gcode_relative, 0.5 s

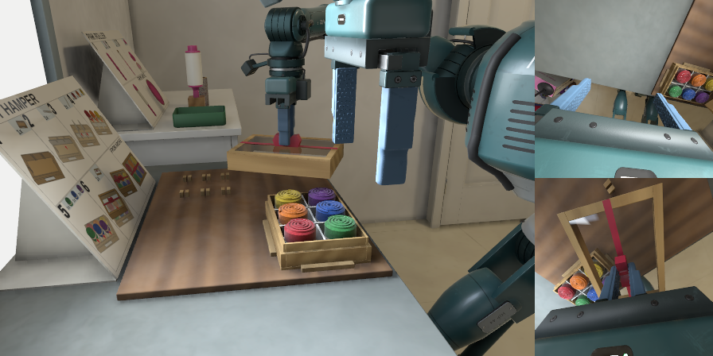R 392 -252 148, 0 0 -100, -45 -89 0, 17. L 399 196 254, 0 0 -100, 0 -100 0, 110. Base. Camera 527 539 357, -11 -93 -34, -99 13 -3

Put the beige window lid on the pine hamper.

T1 G91 G1 X-5.1 Y51.8 Z-4.3 A0.2 B0.2 C-21.0 S8.2
